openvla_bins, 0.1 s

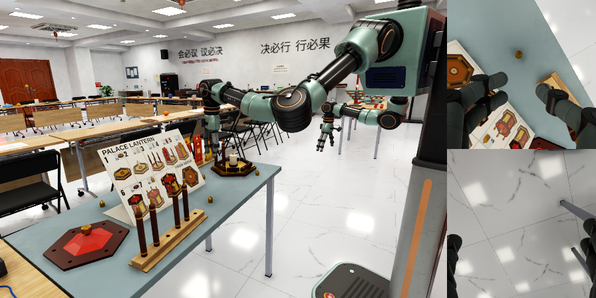R 614 -15 1492, 3 96 28, -76 20 -62, 126, tips 0 -75 146, 12 74 147, -12 74 147. L -43 9 956, -1 94 35, 34 34 -88, 30, tips 0 24 145, 12 -23 146, -12 -22 147. Base. Camera 1249, -3 -96 -28

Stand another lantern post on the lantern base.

126 128 129 128 128 128 255 128 128 128 128 128 128 128 128 128 126 129 129 128 128 127 59 128 128 128 128 128 128 128 128 128 129 128 128
